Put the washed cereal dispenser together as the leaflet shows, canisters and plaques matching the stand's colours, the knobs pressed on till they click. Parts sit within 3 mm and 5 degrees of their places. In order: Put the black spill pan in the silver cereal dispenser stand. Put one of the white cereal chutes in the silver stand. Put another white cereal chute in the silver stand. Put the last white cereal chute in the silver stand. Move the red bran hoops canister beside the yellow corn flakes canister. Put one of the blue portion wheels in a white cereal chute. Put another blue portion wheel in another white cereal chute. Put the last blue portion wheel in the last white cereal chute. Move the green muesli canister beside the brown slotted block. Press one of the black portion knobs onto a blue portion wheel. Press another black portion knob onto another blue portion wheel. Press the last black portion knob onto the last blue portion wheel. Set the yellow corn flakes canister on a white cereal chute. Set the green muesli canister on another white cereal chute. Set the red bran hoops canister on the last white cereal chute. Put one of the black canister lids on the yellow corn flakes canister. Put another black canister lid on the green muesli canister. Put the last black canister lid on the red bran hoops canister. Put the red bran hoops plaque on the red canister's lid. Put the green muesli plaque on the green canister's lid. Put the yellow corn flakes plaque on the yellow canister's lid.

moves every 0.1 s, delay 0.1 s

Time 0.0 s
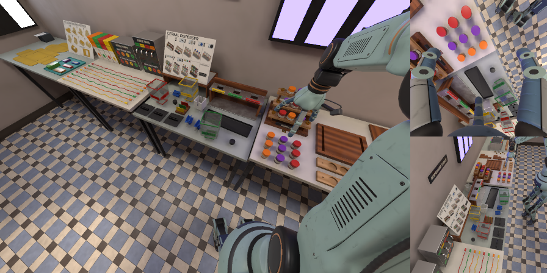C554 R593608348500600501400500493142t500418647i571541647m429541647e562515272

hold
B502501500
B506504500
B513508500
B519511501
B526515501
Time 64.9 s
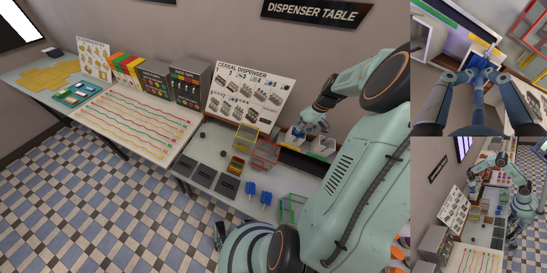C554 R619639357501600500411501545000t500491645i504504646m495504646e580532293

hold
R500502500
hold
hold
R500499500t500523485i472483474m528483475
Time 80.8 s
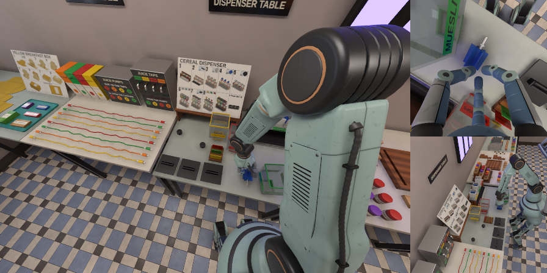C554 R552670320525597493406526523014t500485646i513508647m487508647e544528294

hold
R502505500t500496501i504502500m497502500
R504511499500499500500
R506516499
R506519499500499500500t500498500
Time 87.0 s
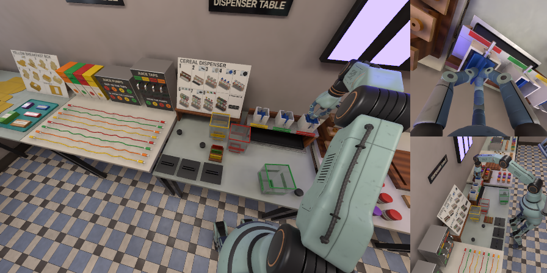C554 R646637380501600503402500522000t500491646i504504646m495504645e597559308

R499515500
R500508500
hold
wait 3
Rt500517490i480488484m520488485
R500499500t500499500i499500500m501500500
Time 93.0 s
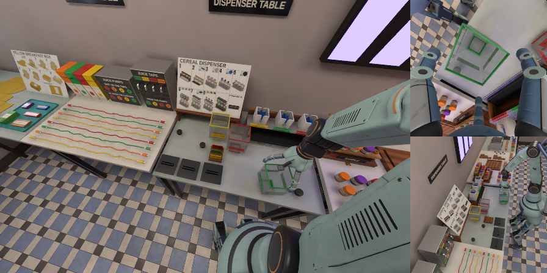C554 R585641307500600500504500600142t500419647i570541647m430541647e558511260

hold
hold
R500505500
R499511500
R499516501
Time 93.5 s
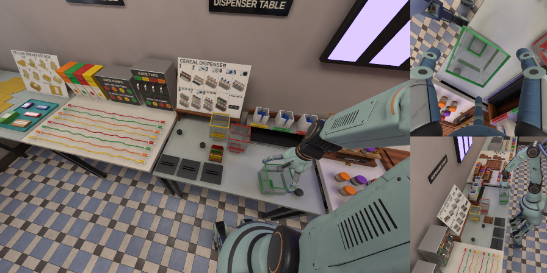C554 R584643306500600500504500600142t500419647i570541647m430541647e558511261

R499519500
R499517500
R500513500
R500507500
hold
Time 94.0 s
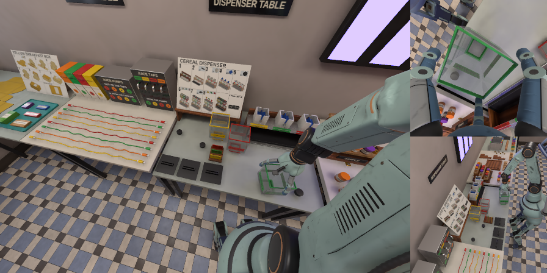C554 R584651307500600500504500600142t500419647i570541647m430541647e562514268

hold
Rt500505500i496498500m504498500
R500500500501501499500
R500501500t500505500i497498500m504498500
Rt500503500i497498500m503498500
R500501500t500503500m503498500
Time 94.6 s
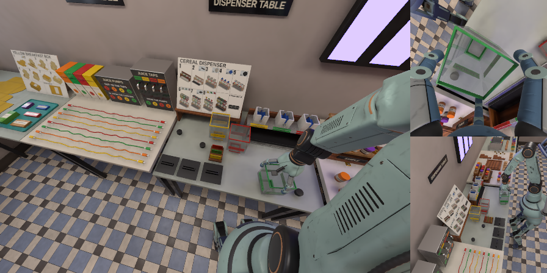C554 R584652307501600501505499600136t500424647i566538647m435538647e562514269

R500501500i497498500m503498500
R500502500t500503500i497498500m503498500
Rt500503500m503498500
Rt500503500i500500499m499500500
Rt500500501i498499500m502499500
Rt500505501i492495502m509495502
Rt500510502i485492503m515491503
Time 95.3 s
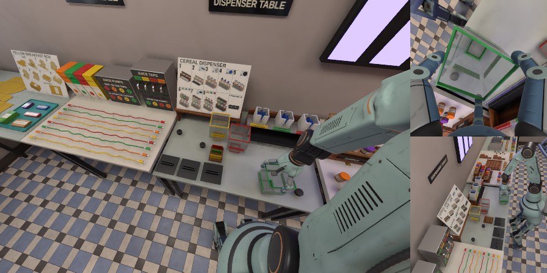C554 R584652307501600501505499600127t500428647i562536647m438536647e562514269

R500499500t500511501i485491502m516491502
R500493500i485492502
R498487501499500501500
R485485510
R470485521500502500500
R458488529500505500500
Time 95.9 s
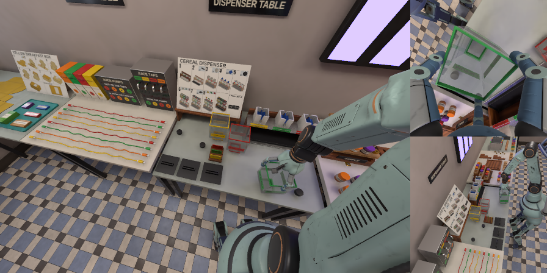C554 R581648309500600500505500600123t500430647i561534647m440534647e559513266

R452491533500507500500
R450493535500508501500
R451494534500508501500
R454495532500506501500
R459496528500505501500
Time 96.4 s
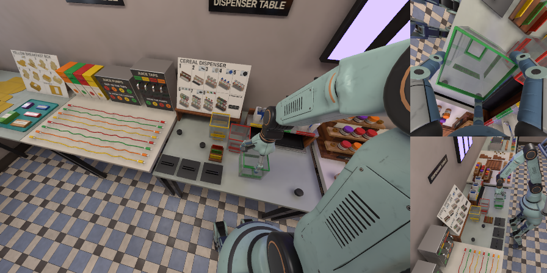C554 R556643326501600500518500598123t500430647i561534647m440534647e553514270

R469497521
R481498513
R492499506
hold
hold
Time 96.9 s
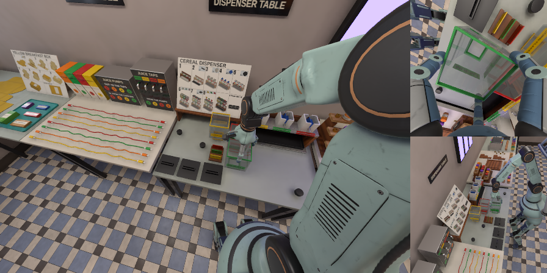C554 R542642335500600499522501597123t500430647i561534647m440534647e549516276

hold
R500500500501501500500
R500502500501502499500
R500506499
R500511499t500510502i485494502m515493502
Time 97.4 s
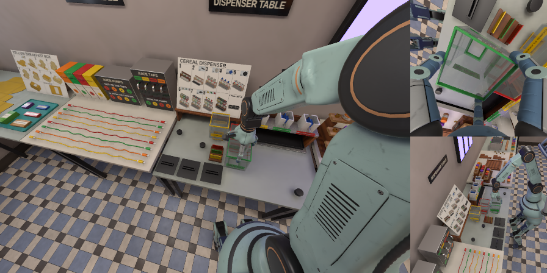C554 R542642336500600500524500597123t500430647i561534647m440534647e549516276

R500515500
R500517500
R500515500
R500512500
R500507499
